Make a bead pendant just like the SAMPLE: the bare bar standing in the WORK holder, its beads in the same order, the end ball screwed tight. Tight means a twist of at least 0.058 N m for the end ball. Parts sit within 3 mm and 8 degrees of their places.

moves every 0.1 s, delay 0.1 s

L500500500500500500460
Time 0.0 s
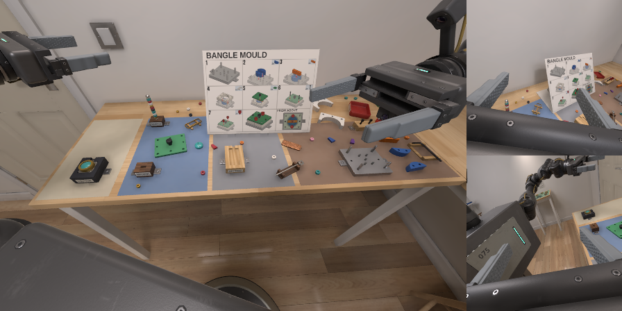C548 R536536304404518479482516597110e633569280 L427533356554516583583509445110e347532253 E517548

L505503505496499495460
L514508512489498486460
L520513517483498480460
L522515519481498478460
L522514518481497478472
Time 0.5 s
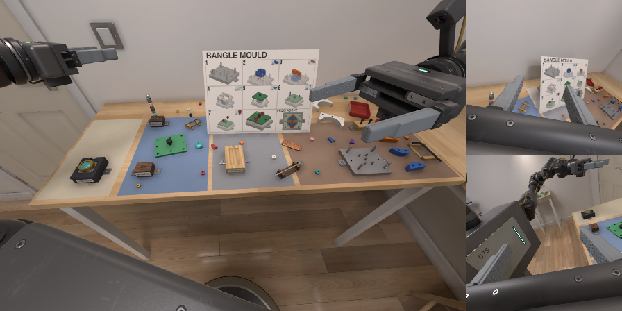C548 R536536304404518479482516597110e633569280 L432537361555519581583483447059e347533261 E517548

L523513516482497478500
L523514515481497479500
L524514516481496479500
L524515516480496479500
L526515515480497479500
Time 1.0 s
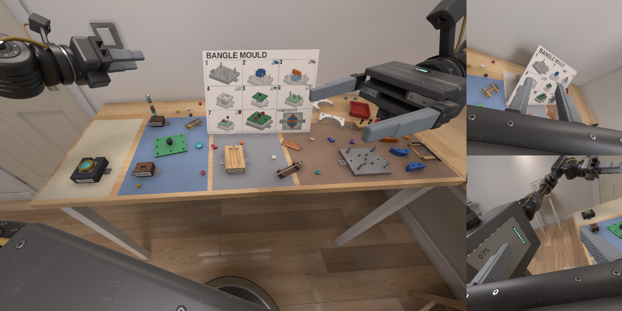C548 R536536304404518479482516597110e633569281 L444544369559524577570438465038e350545286 E517548

L528515513480497480500
L530515512480496481500
L531516510479496481500
L533517509478497481500
L536519507478497482500
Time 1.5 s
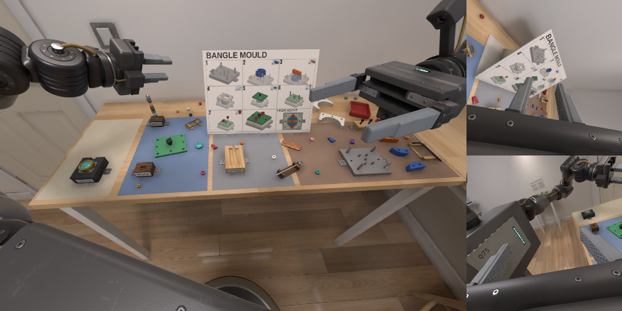C548 R536536304404518479482516597110e633569280 L458551375564529572547412494038e364563311 E517548

L538520505477497484500
L541521502476497485500
L544521499475497485500
L546523495475496486500e534505527
L547525492475495488500e532498525
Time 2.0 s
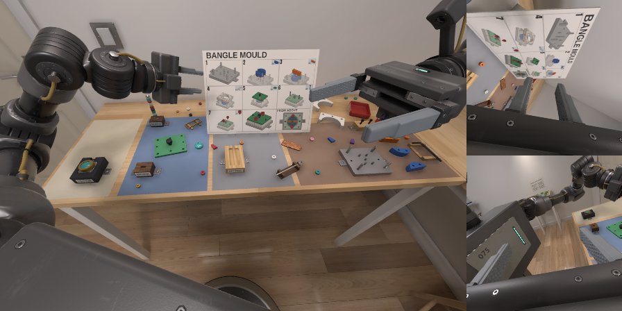C548 R536536304404518479482516597110e633569280 L478561377570537561519408534038e380570327 E517548

L549526488474494489500e535495525
L550527485474494491500e537494525
L552529481473493492500e542490524
L552531477473493494500e544485522
L552531473473492496500e548481521
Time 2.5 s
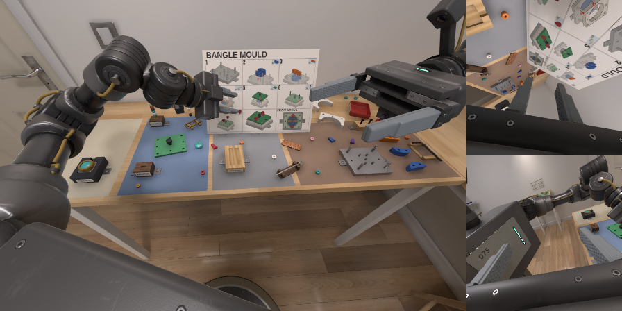C548 R536536304404518479482516597110e633569280 L506577369572551547496436576038e399568340 E517548

L550531471473490498500e552479520
L548529468474488499500e555477518
L544529465474486501500e558471514
L538527463476484503500e560459510
L531524463478482506500e563450503
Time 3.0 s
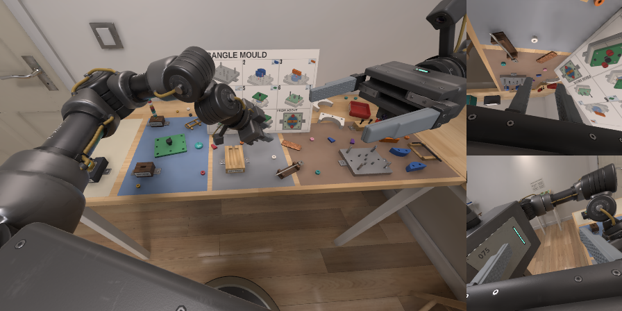C548 R536536304404518479482516597110e633569280 L530593353565569533477476594038e426557349 E517548

L527525466480483507500e560458498
L526529471482484507500e557479495
L522528481487488505500e545497495
L515524491493493503500
L508514499
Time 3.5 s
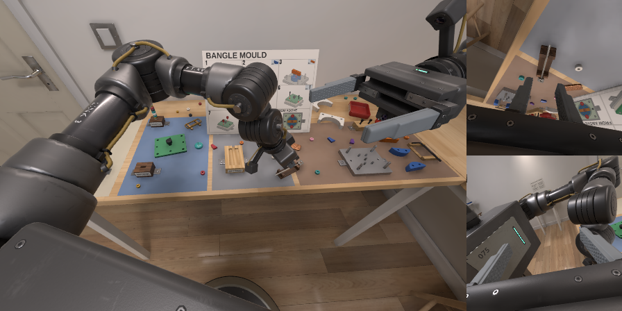C548 R536537304404518479482516597110e632569281 L543605340549583526455499589038e455542349 E517548

L503506500
hold
hold
L500500500
hold
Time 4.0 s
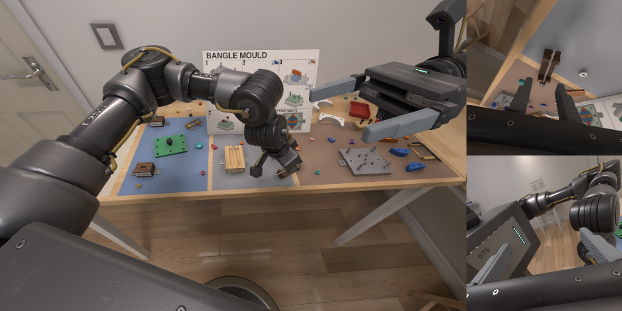C548 R536537304404518479482516597110e633569280 L545609339548584526453500588038e458544348 E517548

hold
L502506502500500500486
L505512504500500500478
L507516505
L507517506
L506515505
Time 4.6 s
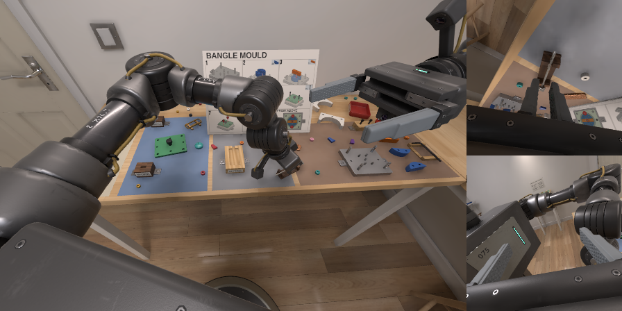C548 R536537304404518479482516597110e633569280 L547613341548584526453500588016e459548348 E517548

L505513503
L504509502
L503507501
hold
hold
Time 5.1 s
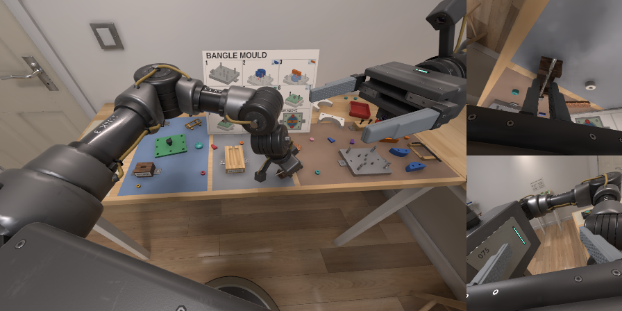C548 R536537304404518479482516597110e633569280 L549619342548584526453500588016e460553348 E517548

L500499500
L500499500500500500484
hold
L500500500
hold
hold
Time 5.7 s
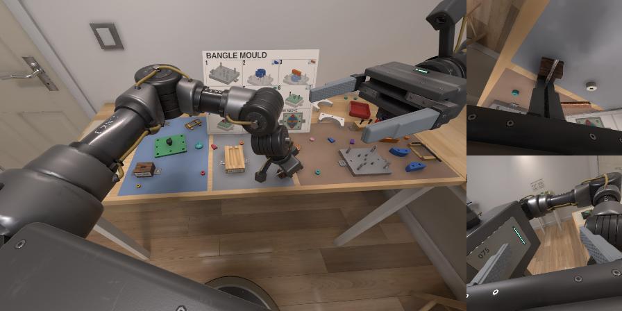C548 R536537304404518479482516597110e633569280 L549620342548584526453500588003e460553348 E517548

hold
L500483500501502501500
L499467501504505503500
L496467504509511507500
L493481507513517511500
L491491512515521513500
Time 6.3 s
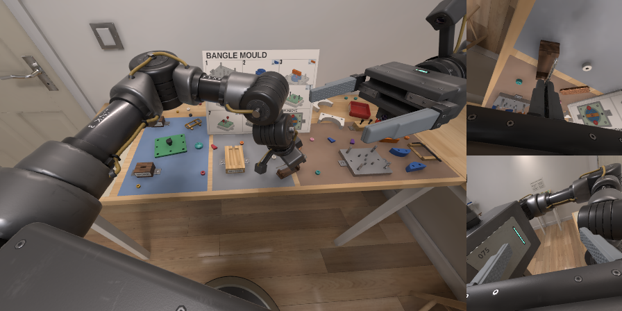C548 R536537304404518479482516597110e633569280 L549610343546584527460493591003e461545348 E517548

L490496514515522513500e499483498
L489498514515522513500e499485498
L489498513516522513500e499486498
L489497512516521513500e499487498
L490497513516521513500e499488498
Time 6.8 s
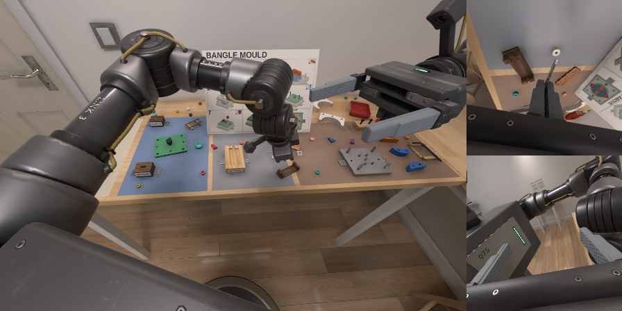C548 R536536304404518479482516597110e633569280 L544607350539586534501463593003e462537347 E517548

L490497513516521513500e499488498
L490497513516521513500
L490496512517521513500
L491496512517521513500
L491496513516521513500
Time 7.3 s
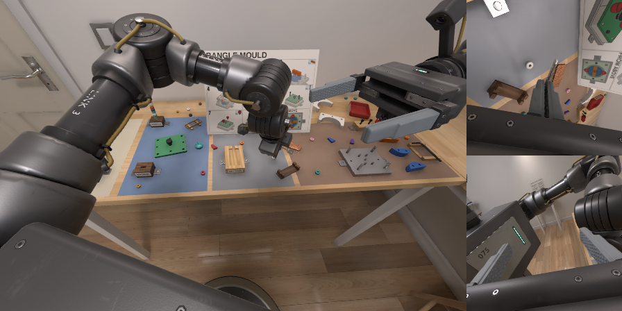C548 R536537304404518479482516597110e633569280 L539606356534583545544444570003e461531346 E517548

L491496514516521514500
L491496513516520513500
L491495512517520513500
L491494512517521513500
L491494513517521514500e489493500
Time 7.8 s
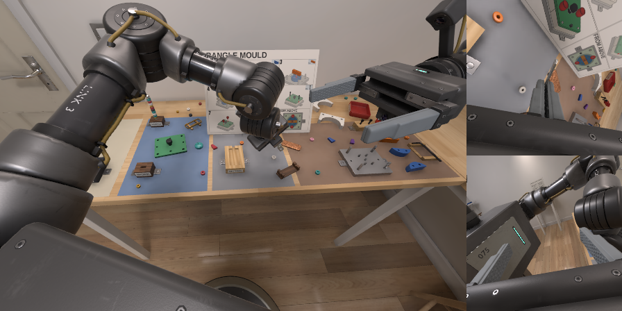C548 R536537304404518479482516597110e633569280 L535604362534577554574443535003e459528345 E517548

L491495514516520514500e488493500
L492494513516520514500
L492493512516521514500
L491493513516521514500
L491493513516520514500
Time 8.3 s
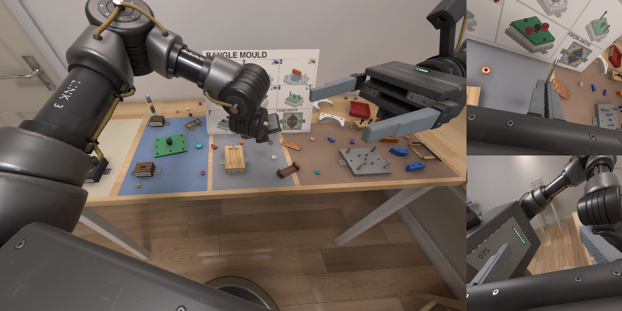C548 R536536304404518479482516597110e633569280 L530601370538567563591463484003e452525346 E517548

L491493513516520514500
L491493513517521515500
L492493513516520514500e475498500
L495495508510513509500e484499500
Le493500500
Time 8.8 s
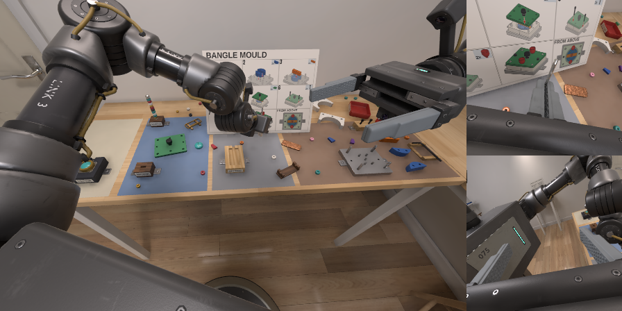C548 R536536304404518479482516597110e633569280 L526597376545559566584496446003e441525346 E517548

hold
hold
L500500500
B499500503
B494500513
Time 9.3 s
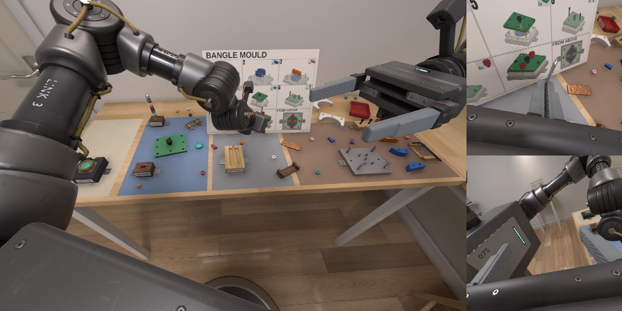C548 R536536304404518479482516597110e633569280 L525597377547559566582500442003e439525346 E517548

B488500529
L498499499 B482499544
R496499498 L496498498 B477499556
L496499499 B473498566
B470498573
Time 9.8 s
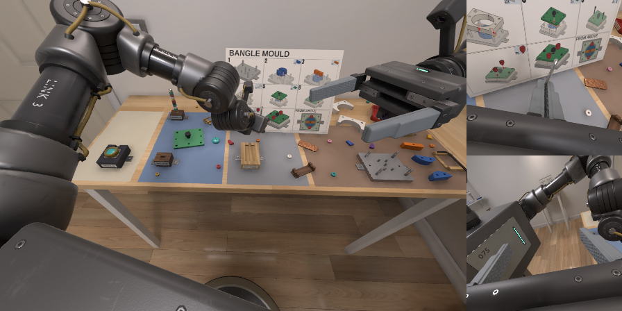C548 R536536304404517479482516597110e633569280 L525597377547559566582500442003e439525346 E517548

R499499499 B469498575
L500499499 B469498574
B470498572
B473498565
B477499554
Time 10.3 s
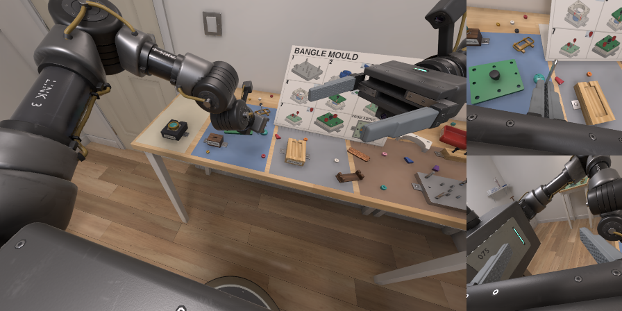C548 R535536304404518479482516597110e633569281 L525597377547559566582500442003e439525347 E517548

R502500500 L502500500 B483499541
B488499527
L503501501 B494500514
R502501500 L502501500
hold
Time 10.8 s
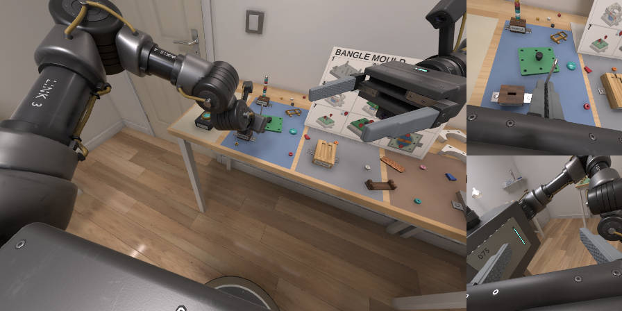C548 R535536304404518479482516597110e633569281 L525597377547558566582500442003e439525347 E517548

hold
L500499500
R499499499
hold
hold
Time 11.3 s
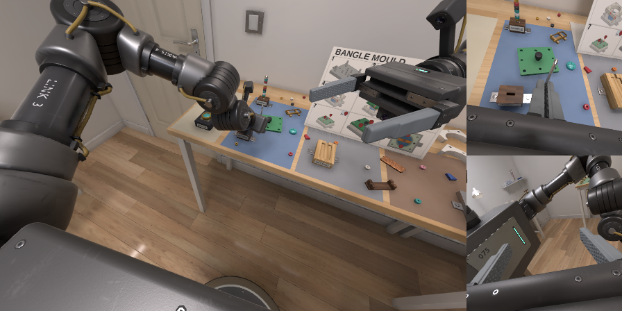C548 R536536304404518479482516597110e633569280 L525597377547559566582500442003e439525347 E517548

hold
hold
hold
E493500
E471500
E439500
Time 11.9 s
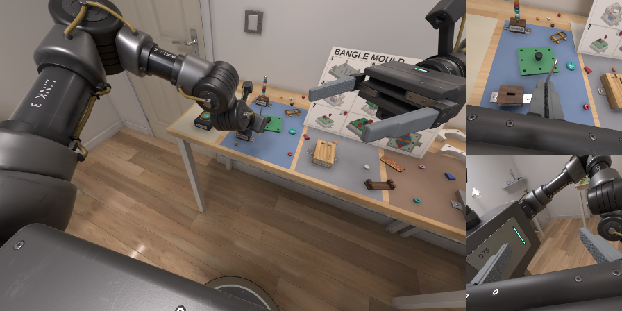C548 R535536304404518478481516597110e632569282 L524597377546559567582500443003e438525346 E516548

E409500
E396500
E404500
E431500
hold
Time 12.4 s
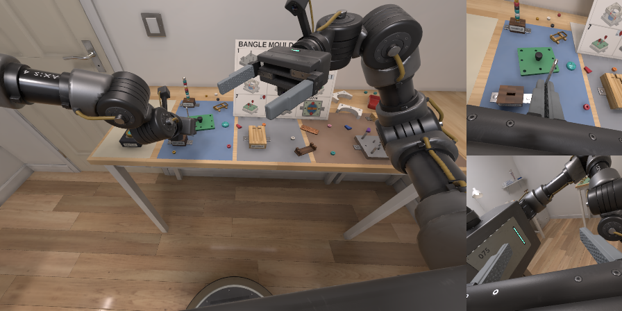C548 R504536312421518442444516581110e602569330 L464597375516559579598500480003e398525312 E493548

hold
hold
hold
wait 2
L497498498498492500500
L493496496497484500500
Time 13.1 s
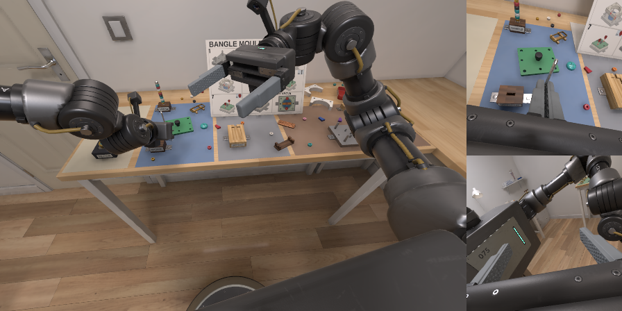C548 R493536311429518432434516573110e588569342 L446597369505559581600500494003e388525298 E485548

L492495499499479501500
L492498502501479502500
L492501506504480502500e552490516
L492503507506482501500e551491513
L495501505505489501500e536494508
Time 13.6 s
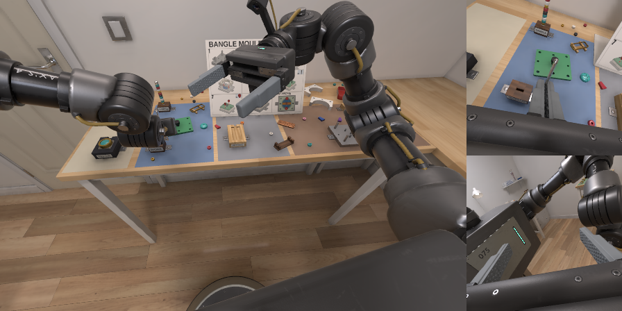C548 R493536311429518432434516573110e588569342 L442596369480559579597500524003e407519304 E485548

hold
hold
hold
L499500500500500500500
hold
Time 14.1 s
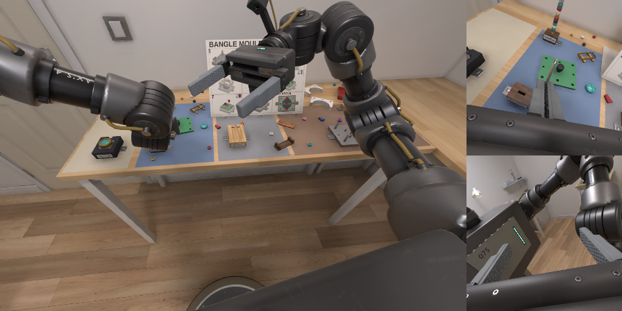C548 R493536311429518432434516573110e588569342 L441596370472555579594500534003e417517306 E485548

hold
L491501500
L482503500500502500500
L477505500
L478507500501503500500
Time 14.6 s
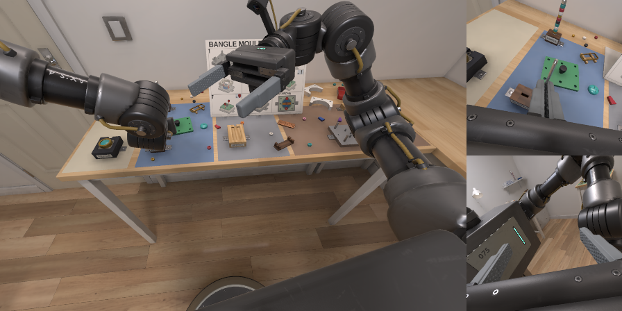C548 R493536311429517432434516573110e588569342 L437597371472555579594500533003e412518305 E485548

L484509500
L491509500
L497506500
hold
L500501499
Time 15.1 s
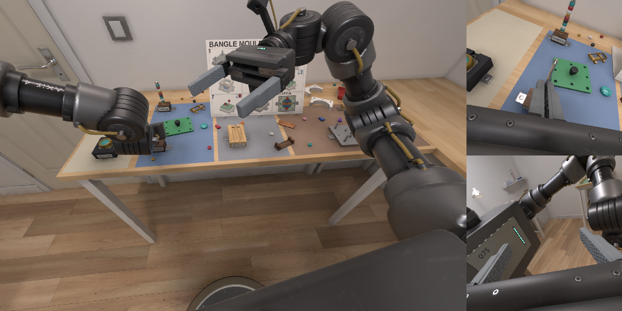C548 R493536311429518432434516573110e588569342 L430601371474554580595500530003e404521304 E485548

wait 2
L500500500
hold
L500501500
hold
L500502500
L500502500
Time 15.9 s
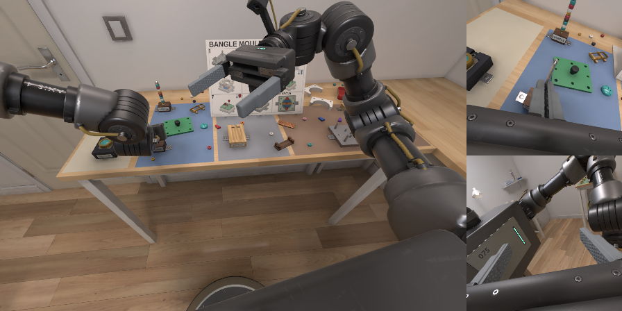C548 R493536311429518432434516573110e588569342 L430601371474554580595500530003e404522304 E485548

L500503500
L500502500
L500503500
L500503500
L500505500
